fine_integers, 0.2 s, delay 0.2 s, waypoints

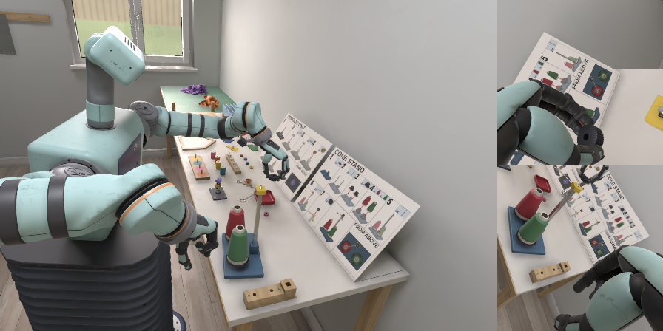R 331 -336 312, 0 0 -100, 69 72 0, 18, tips 13 18 104, 13 61 105, 5 37 62. L 515 50 274, 0 0 -100, -98 22 0, 19, tips 13 -22 104, 20 -54 105, 6 -55 105. Base. Camera 377 -724 701, 7 89 -46, 100 -3 8
33066,-33589,31169,-11759,-29097,-53,1798,1257,1801,10389,1297,6061,10498,539,3656,6183,51491,5037,27385,-19577,24516,-1,1948,1274,-2216,10440,1996,-5377,10514,563,-5470,10508,0,0,0

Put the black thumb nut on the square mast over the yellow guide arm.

33027,-33553,31188,-11824,-29104,-105,1819,1271,1864,10390,1295,6051,10495,538,3690,6199,50383,3351,28082,-22947,21458,-23,455,1379,-3196,10235,1917,-4869,10365,539,-4950,10335,2,0,4
